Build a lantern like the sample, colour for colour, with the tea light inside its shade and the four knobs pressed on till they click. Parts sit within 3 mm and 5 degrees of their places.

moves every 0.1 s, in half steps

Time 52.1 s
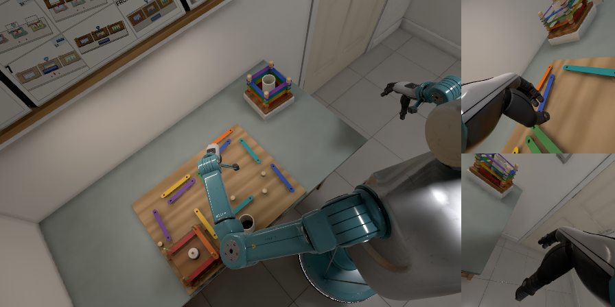C563 R626724407500600500469500595096t515488623i521606624m504606625e672722345 L455747372500600503523503403024t515472625i521434625m504433626e482696279

L510516602501460503500
L511518600501460503500
L513518599501462503500
L512518589499468502500
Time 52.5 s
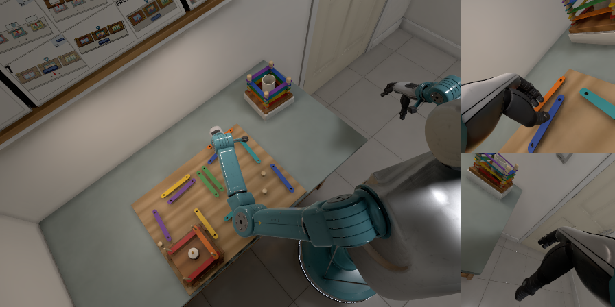C563 R626724407500600500469500595096t515488623i521606624m504606625e672722345 L458750393499600503550503413024t515472625i521434625m504433626e491704301

L511518576499472502500
L506518554499480502500
L505516532499488502500
L503510514501494503500
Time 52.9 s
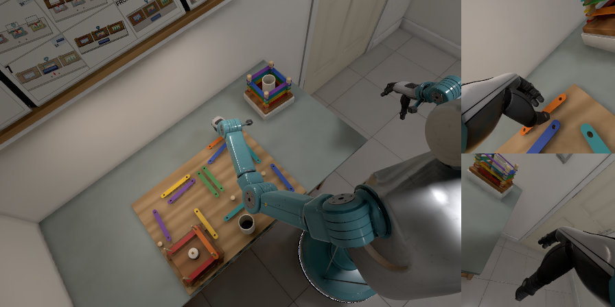C563 R626724407500600500469500595096t515488623i521606624m504606625e672722345 L459753406499600502563503422024t515472625i521434625m504433626e497703316

L500504504
L498502499
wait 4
L498500499
hold
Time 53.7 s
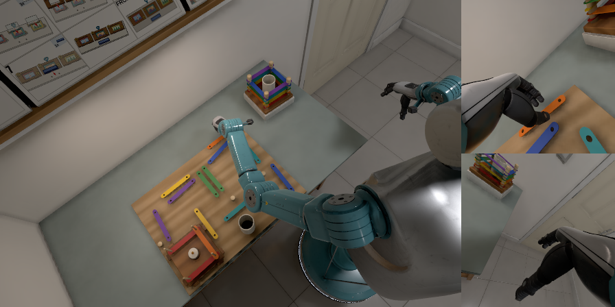C563 R626724407500600500469500595096t515488623i521606624m504606625e672722345 L459754406497600503563504423024t515472625i521434625m504433626e498704316

hold
hold
L481516485
L467530474
L475528479
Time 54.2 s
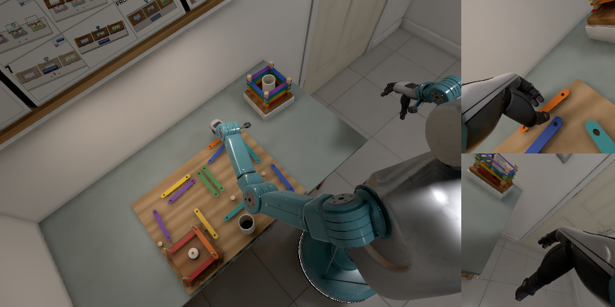C563 R626724407500600500469500595096t515488623i521606624m504606625e672722345 L456757403498600503563504423024t515472625i521434625m504433626e497704315

L493516493
L500508500
hold
hold
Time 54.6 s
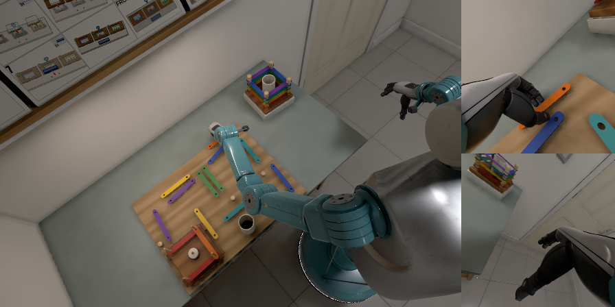C563 R626724407500600500469500595096t515488623i521606624m504606625e672722345 L454759402498600503563504423024t515472625i521434625m504433626e497704314

hold
hold
hold
L502500501
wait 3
Lt500493500i500505500m500506500
